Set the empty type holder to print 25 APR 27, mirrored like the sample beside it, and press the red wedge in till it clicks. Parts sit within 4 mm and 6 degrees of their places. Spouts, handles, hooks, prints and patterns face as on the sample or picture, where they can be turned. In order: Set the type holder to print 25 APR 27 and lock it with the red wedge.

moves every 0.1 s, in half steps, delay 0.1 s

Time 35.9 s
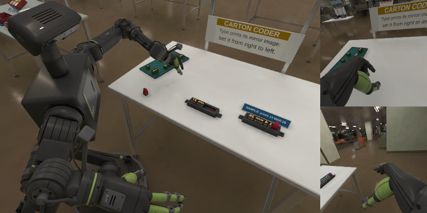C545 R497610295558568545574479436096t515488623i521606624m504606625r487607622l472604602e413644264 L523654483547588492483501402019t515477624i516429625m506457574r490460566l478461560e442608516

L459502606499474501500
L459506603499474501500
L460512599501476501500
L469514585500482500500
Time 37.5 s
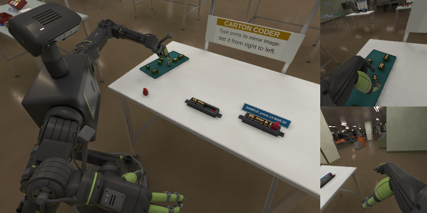C545 R497609295558568545574479436096t515488623i521606624m504606625r487607622l472604602e413644264 L509660518547588503507500400019t515477624i516429625m506457574r490460566l478461560e420612524

hold
hold
L499504510500498500500
L499512518501496501500
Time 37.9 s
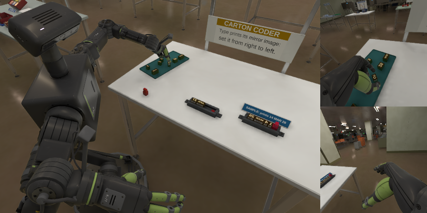C545 R497609295558568545574479436096t515488623i521606624m504606625r487607622l472604602e413644264 L510660518547588503507500400019t515477624i516429625m506457574r490460566l478461560e420612524

L499526516
L500534508500498500500
L501532504
L501522501
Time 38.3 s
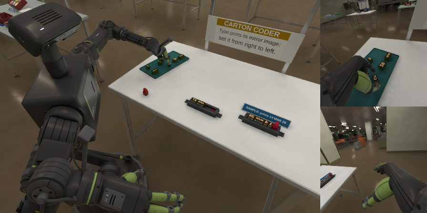C545 R497609295558568545574479436096t515488623i521606624m504606625r487607622l472604602e413644264 L509667520546588505509500400019t515477624i516429625m506457574r490460566l478461560e420614524

L500510500
hold
hold
Lt500495500i500505500
hold
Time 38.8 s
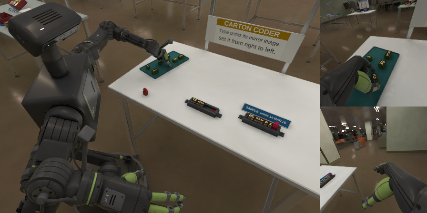C545 R497609295558568545574479436096t515488623i521606624m504606625r487607622l472604602e413644264 L509668520546588505509500400018t515476624i516430625m506457574r490460566l478461560e421614524

hold
Lt500496500i500505500
Lt500496500i500505500
Li500505500
